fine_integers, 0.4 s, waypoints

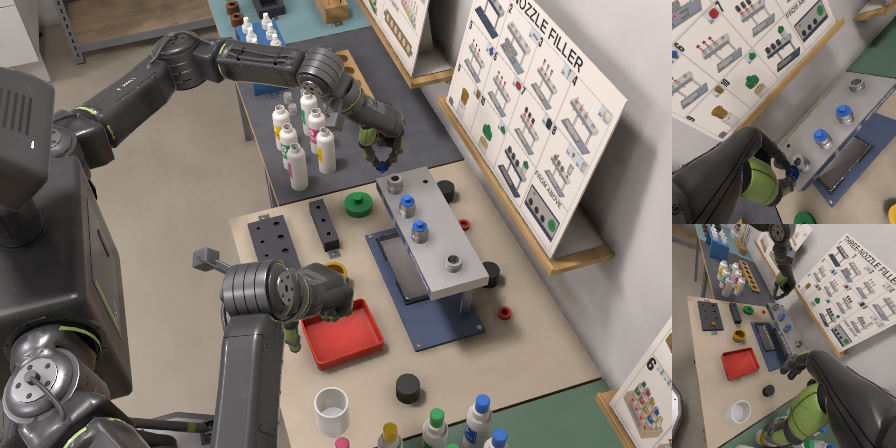R 372 -159 317, -1 -1 -100, 76 65 -1, 72, tips 15 3 125, 24 90 126, 6 90 126, -10 40 66, -22 39 59. L 592 203 239, -1 0 -100, -97 23 1, 2, tips 15 -34 124, 17 -57 125, 7 -45 62, -10 -43 55, -22 -42 50. Base. Camera 287 -735 1151, 15 66 -74, 96 -27 -5
37197,-15939,31668,-13190,-28492,152,7220,1492,327,12454,2400,9045,12587,583,9049,12562,-990,4003,6597,-2151,3936,5939,59241,20292,23878,19494,-24537,-128,222,1514,-3414,12392,1671,-5736,12532,677,-4536,6226,-1034,-4324,5545,-2205,-4217,5040,0,0,0

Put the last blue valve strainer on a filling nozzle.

37152,-15922,31643,-13191,-28416,166,7249,1466,317,12458,2400,9040,12589,581,9061,12562,-993,3995,6590,-2066,3936,5900,61395,18987,23760,19259,-24849,-13,27,1608,-4250,12129,1786,-4845,12235,676,-4538,6217,-1010,-4267,5559,-2148,-4166,5076,8,-47,0
